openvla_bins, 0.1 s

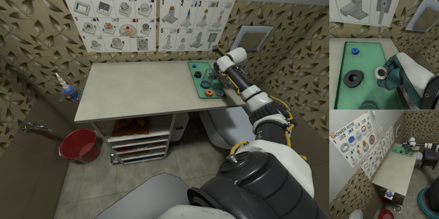R 302 -228 783, -33 46 82, 50 -66 57, 24, tips 15 20 125, 15 74 126, 6 44 74, -10 40 66, -21 39 60. Base. Head -34 45. Camera 474, 7 -62 -78

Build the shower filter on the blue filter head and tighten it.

128 128 128 128 128 128 22 128 132 127 129 124 127 128 128 127 128 128 127 128 128 127 128 128 128 128 128
